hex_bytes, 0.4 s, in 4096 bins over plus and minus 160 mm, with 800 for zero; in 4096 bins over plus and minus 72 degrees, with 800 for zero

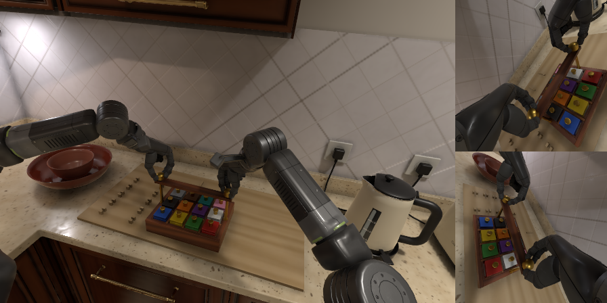R 37 419 519, 1 100 0, -46 1 89, 16, tips 15 32 124, 24 63 125, 6 62 124, -10 40 59, -21 40 53. L -170 419 577, -1 100 -1, -69 -1 -73, 15, tips 17 -32 124, 24 -61 125, 6 -63 125, -9 -40 60, -21 -39 54. Base. Camera 588, 4 49 87, 100 -8 0

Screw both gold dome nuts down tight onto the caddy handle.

80A80580780A80DCD5FE08008008008008008008008008008018097EE7FC80A7F17F88017FE7F7803C9CFFD8007E87F58008008007F980F7F78007FF7F17F27EE7E7800800800
